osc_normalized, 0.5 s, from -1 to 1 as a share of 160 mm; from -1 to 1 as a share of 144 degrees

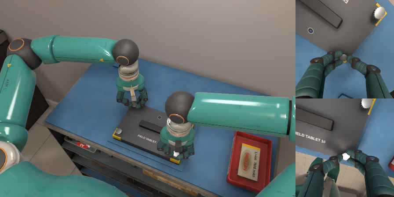R 355 -98 54, 0 0 -100, 36 -93 0, 8, tips 0 -12 145, 12 12 146, -12 13 146. L 472 99 54, 1 0 -100, -53 85 -1, 8, tips 0 13 144, 12 -13 147, -12 -12 146. Base. Camera 64 -163 700, 55 27 -79, 41 -91 -4

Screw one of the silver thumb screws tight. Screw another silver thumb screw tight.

[0.006, -0.004, 0.005, 0.001, 0.001, -0.004, 1.00, 0.000, -0.062, 0.035, 0.000, 0.046, 0.023, 0.000, 0.052, 0.022, 0.000, -0.004, 0.000, 0.000, 0.000, 0.000, 1.00, 0.000, 0.077, 0.031, 0.000, -0.061, 0.024, 0.000, -0.046, 0.013, 0.000, 0.000, 0.000]
